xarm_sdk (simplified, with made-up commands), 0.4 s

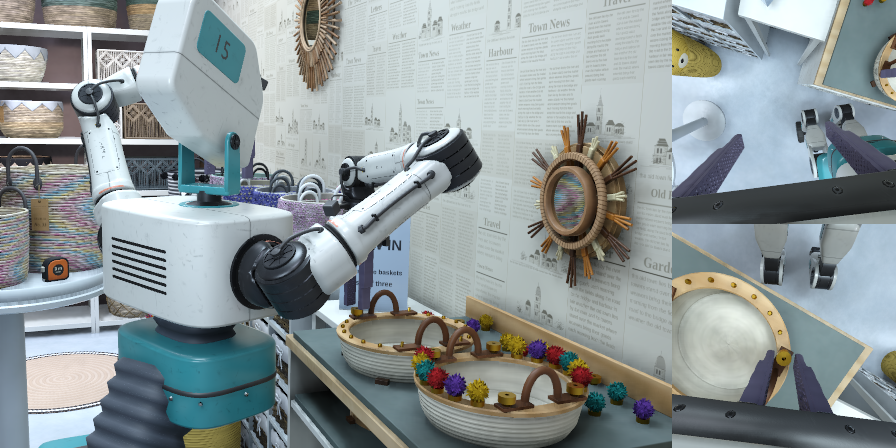R 389 -49 916, 0 0 -100, 6 100 0, 31. L 327 296 1156, 0 0 -100, 0 -100 0, 128. Base. Camera -646 -1027 1274, 70 70 -14, 71 -70 2
right.set_servo_cartesian([388.7, -48.7, 916.3, 179.9, 0.2, 176.7])
right.set_gripper_position(204)
left.set_servo_cartesian([326.8, 295.9, 1156.0, 180.0, 0.0, 0.0])
left.set_gripper_position(850)
base.move(0.0, 0.0, 0.0)

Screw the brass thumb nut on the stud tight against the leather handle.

right.set_servo_cartesian([389.7, -48.9, 925.5, 179.9, 0.2, 230.3])
left.set_servo_cartesian([326.8, 295.8, 1156.0, 180.0, 0.0, 0.0])
